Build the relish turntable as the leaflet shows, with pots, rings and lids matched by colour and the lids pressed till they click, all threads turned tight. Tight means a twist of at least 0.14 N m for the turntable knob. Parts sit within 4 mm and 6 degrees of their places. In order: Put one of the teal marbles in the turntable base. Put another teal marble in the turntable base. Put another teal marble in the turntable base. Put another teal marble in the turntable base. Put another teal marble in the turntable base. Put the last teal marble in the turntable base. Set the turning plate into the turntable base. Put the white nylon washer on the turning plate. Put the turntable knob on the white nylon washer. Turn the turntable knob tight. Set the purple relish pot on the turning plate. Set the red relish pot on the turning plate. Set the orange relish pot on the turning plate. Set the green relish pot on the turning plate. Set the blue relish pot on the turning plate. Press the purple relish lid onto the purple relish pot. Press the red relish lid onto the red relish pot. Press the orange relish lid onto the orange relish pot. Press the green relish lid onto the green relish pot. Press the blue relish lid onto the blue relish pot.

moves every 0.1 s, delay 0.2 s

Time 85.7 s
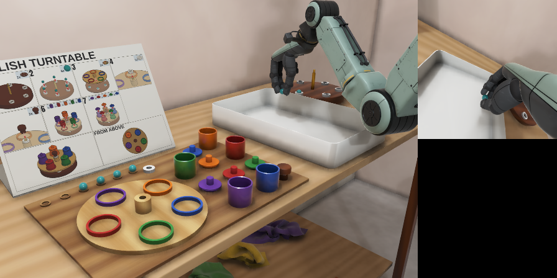C522 R557584557499600500459500591009t519541649i531569650m508569650r487551569e597571461

R547506541501510500500
R547507541501511500500
R546507541501511499500
R543506539501510499500
R538505534501509499500
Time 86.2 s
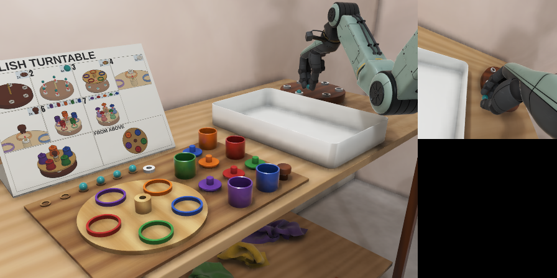C522 R584587581499600499479501598009t519541649i531569650m508569650r487551569e605563474

R527504524501506499500
R515502514502504500500
R506500507
hold
hold
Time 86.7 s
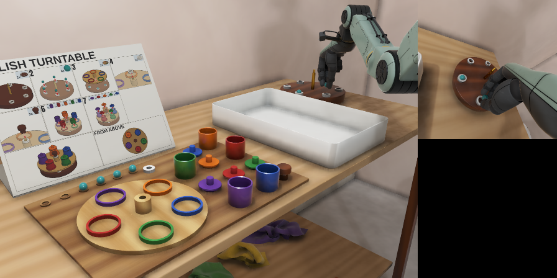C522 R602590597499600499493500600009t519541649i531569650m508569650r487551569e611555484

hold
R500500500
hold
R500500500
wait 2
R500504500
R499508501
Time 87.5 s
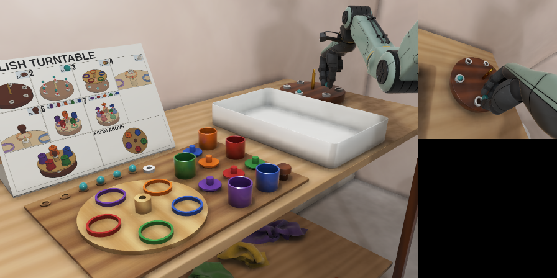C522 R602590597500600500493500600009t519541649i531569650m508569650r487551569e611555484

R499512500
R500514500
R500512500t501507498m500498499
R500507500
hold
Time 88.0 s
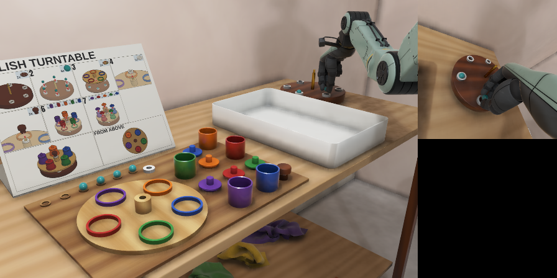C522 R602596597500600500493500600009t519541649i531569650m508569650r487551569e611556483

hold
Rt501505499i499497499m500499500
Rt500502500i500499500
Rt500499500i500501500m500501500
hold
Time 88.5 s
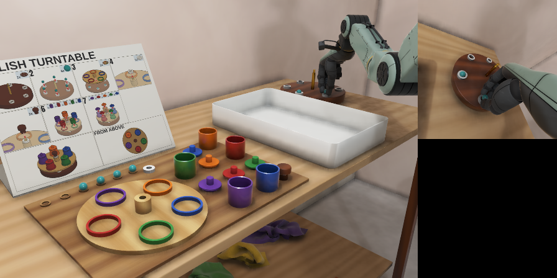C522 R602597597500600500493500600009t519541649i531570650m508569650r487551569e611556483

Rt500499500i500501500
R500501500i500501500m500502500
Rt500497500i500503500m500504501
Rt500496500i500504500m500507501
Rm500507501
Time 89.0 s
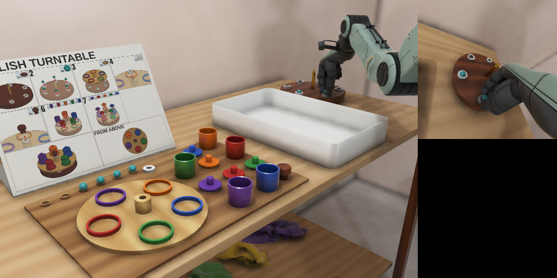C522 R602597597500600500493500600013t518539649i531571650m508570649r487551569e611556483

Rt500499500m500507501
Ri500501500m500502501r500499502
Rt501501500m500499500r500498506
Rr500498508
Rr500499507
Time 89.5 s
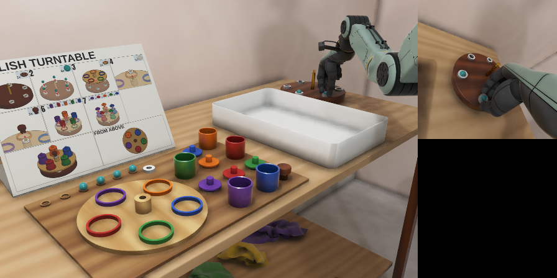C522 R602597597500600500493500600021t518536649i531575651m508577650r487550570e611556483

Rr500499505
hold
hold
R500491500
R497483498
